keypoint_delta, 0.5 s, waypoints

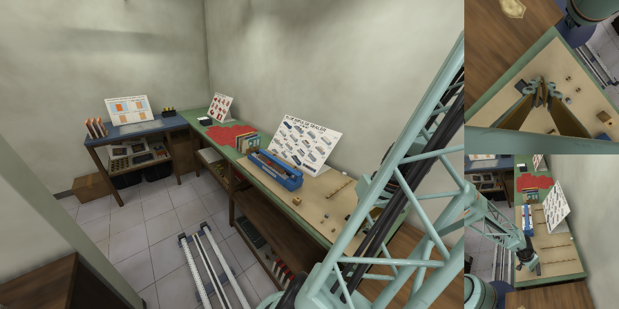R 514 594 387, 0 100 0, -95 0 31, 5. Base. Camera 648, 0 53 85, 100 0 0

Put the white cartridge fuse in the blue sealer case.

R496462510495500499504500496 B500500500
